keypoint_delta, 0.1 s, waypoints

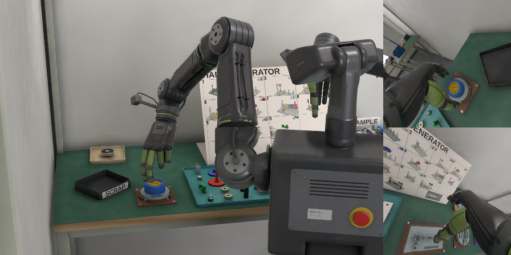R 348 575 1730, 0 100 0, 17 0 98, 96, tips 15 -12 123, 21 106 124, 4 106 125, -13 107 122, -28 104 102. L -104 710 1596, 0 100 0, 32 0 95, 76, tips 15 -1 125, 24 -92 125, 6 -92 125, -10 -40 66, -22 -39 60. Base. Camera 1571, 0 34 94, 100 1 0

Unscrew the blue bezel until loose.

R500500500501500501501500501 L500500500501500505500500496t500500500m500501500r500501500l500500499 B500500500
